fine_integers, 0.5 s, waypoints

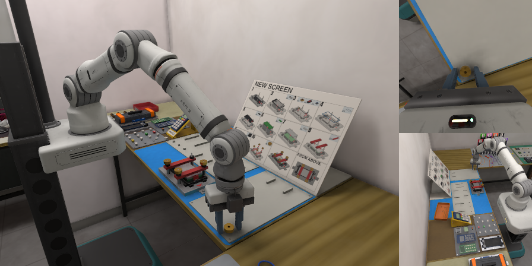R 247 -658 839, 1 0 -100, 95 -32 1, 39. Base. Camera -90 -1068 1305, 49 79 -37, 84 -54 -3
24742,-65832,83915,25474,18320,87,3914,0,0,0

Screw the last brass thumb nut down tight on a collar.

24746,-65841,83977,25470,18318,84,1823,10,-1,2
